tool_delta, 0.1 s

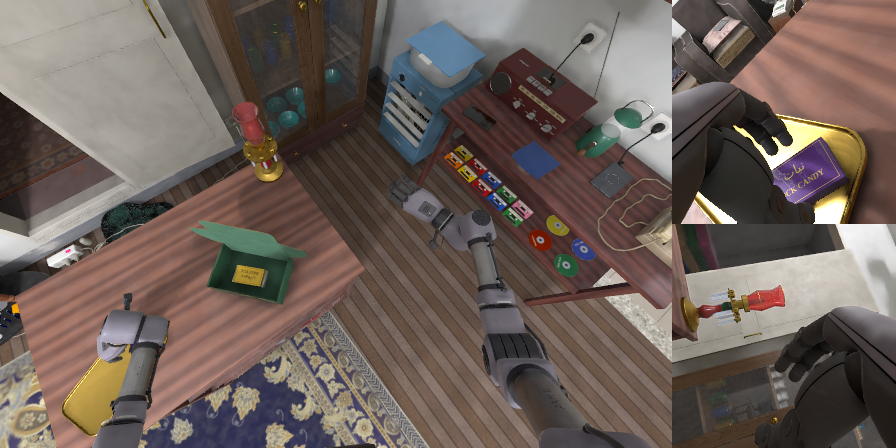R 197 753 397, -30 50 81, -82 -57 4, 50, tips 15 14 124, 23 79 125, 5 79 125, -14 79 122, -35 80 109. L -612 889 -17, 0 100 0, 93 0 37, 55, tips 15 -12 124, 24 -82 125, 5 -82 125, -14 -82 122, -36 -83 109. Base. Camera 925, 0 93 36, 100 0 0

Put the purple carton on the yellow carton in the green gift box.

R500500500t500500500i500500500m500500500r500500500l500500500 L500500509500500500492t500497500i500505500m500505500r500505500l501505500 B500500500
